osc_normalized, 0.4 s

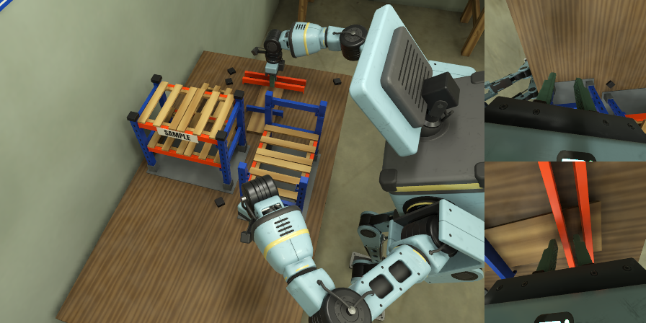R 637 -476 47, -1 0 -100, 4 -100 0, 30. L 476 300 233, 0 1 -100, 94 -35 0, 35. Base. Camera 353 724 1198, 20 -54 -82, -95 -30 -4

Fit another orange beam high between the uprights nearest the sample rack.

[0.000, 0.000, -0.059, 0.000, 0.000, 0.000, 0.46, 0.000, 0.000, 0.000, 0.000, 0.000, 0.000, 0.37, 0.000, 0.000, 0.000]
